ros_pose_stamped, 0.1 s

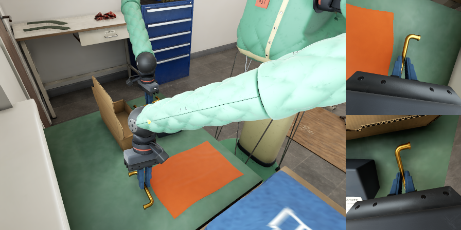R 589 -242 798, 0 0 -100, 7 -100 0, 10. L 825 150 805, 20 24 -95, 98 -10 18, 10. Base. Camera 973 515 1374, -45 -65 -61, -83 56 1
right_pose: {position: {x: 0.5891, y: -0.2421, z: 0.7982}, orientation: {x: -0.999, y: -0.037, z: -0.001, w: 0.001}}
right_gripper: {position: 0.0097}
left_pose: {position: {x: 0.8248, y: 0.1502, z: 0.8050}, orientation: {x: -0.727, y: -0.669, z: -0.156, w: 0.022}}
left_gripper: {position: 0.0098}
base: {forward: 0.0000, left: 0.0000, turn_left: 0.000}

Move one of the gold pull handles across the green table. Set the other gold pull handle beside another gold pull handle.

right_pose: {position: {x: 0.5898, y: -0.2403, z: 0.8014}, orientation: {x: -1.000, y: -0.029, z: -0.001, w: 0.002}}
right_gripper: {position: 0.0000}
left_pose: {position: {x: 0.7700, y: 0.1536, z: 0.8035}, orientation: {x: -0.721, y: -0.674, z: -0.155, w: 0.029}}
left_gripper: {position: 0.0000}
base: {forward: 0.0000, left: 0.0000, turn_left: 0.001}
